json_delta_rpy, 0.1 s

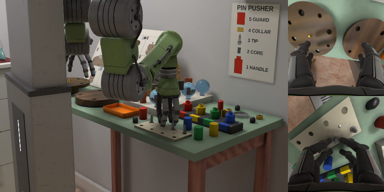R 297 -47 26, 0 0 -100, 31 95 0, 19, tips 18 -17 146, 18 17 147, -18 17 147, -18 -17 147. L 196 494 109, 0 0 -100, 34 -94 0, 126, tips 18 74 147, 18 -74 147, -18 -74 147, -18 74 147. Base. Camera -422 -1125 448, 49 84 -25, 86 -50 0

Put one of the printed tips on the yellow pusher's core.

{"right": {"position": {"x": 0.2, "y": -0.8, "z": -0.4}, "grip": 0.10, "thumb": {"thumb_x": 0.0, "thumb_y": 4.1, "thumb_z": 0.0}, "index": {"index_x": 0.0, "index_y": -4.9, "index_z": 0.0}, "middle": {"middle_x": 0.0, "middle_y": -4.9, "middle_z": -0.3}, "ring": {"ring_x": 0.0, "ring_y": 5.1, "ring_z": -0.1}}}
